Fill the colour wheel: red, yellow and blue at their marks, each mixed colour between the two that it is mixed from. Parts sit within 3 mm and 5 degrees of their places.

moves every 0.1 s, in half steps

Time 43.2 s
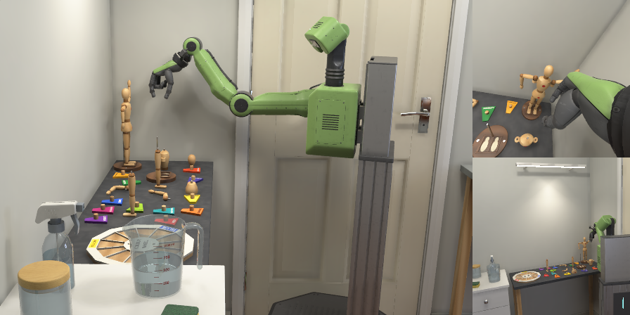C515 R427589804491598481404496529021t515521624i515572625m507543574r490540566e505596804

hold
hold
R502496500
R502488500e502488498
R500474500e500474500
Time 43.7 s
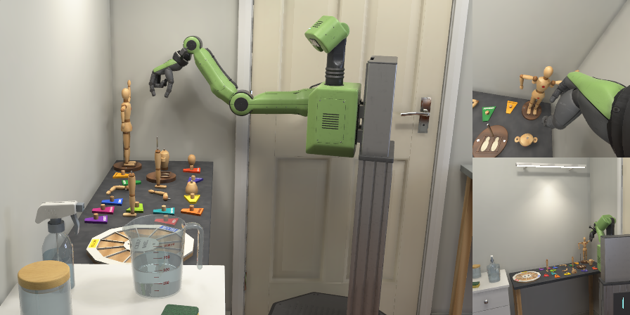C515 R427587804491598481404496529021t515521624i515572625m507543574r490540566e505595804

R500462500e500462500
R500454500e500454500
R500452500e500452500
R500454500e500454500
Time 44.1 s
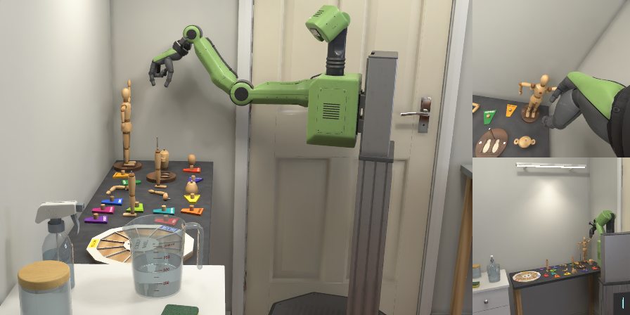C515 R427577804490598481404496529021t515521624i515572625m507543574r490540566e505585804

R500456500e500456500
R500456500e500454500
R500456500e500456500
R500454500e500454500
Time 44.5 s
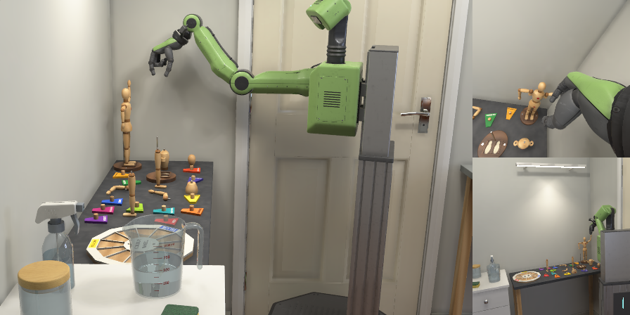C515 R427567804491598481404496529021t515521624i515572625m507543574r490540566e505575804

R500456500e500456500
R500456500e500456500
R500456500e500458500
R500456500e500456500
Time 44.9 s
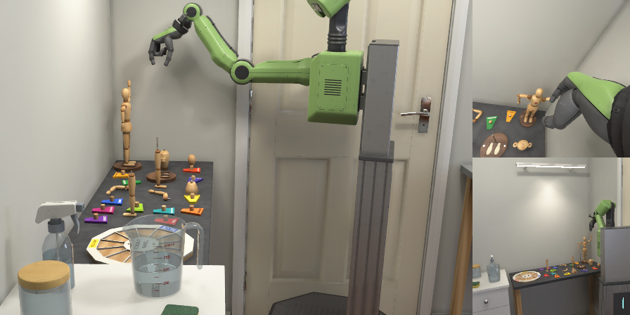C515 R427557804491598481404496529021t515521624i515572625m507543574r490540566e505565804

R500456500e500456500
R500458500e500458500
R500462500e500462500
R500472500e502470498
